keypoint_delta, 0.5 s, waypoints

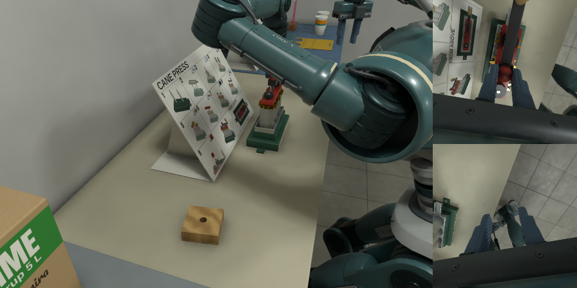R 424 319 1109, -1 100 0, 97 1 25, 41. L 161 363 934, 7 98 19, 94 0 -35, 21. Base. Camera 570, -1 55 84, 100 2 0

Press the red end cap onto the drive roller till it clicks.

R501501499 L499496500518500494486500506 B500500500
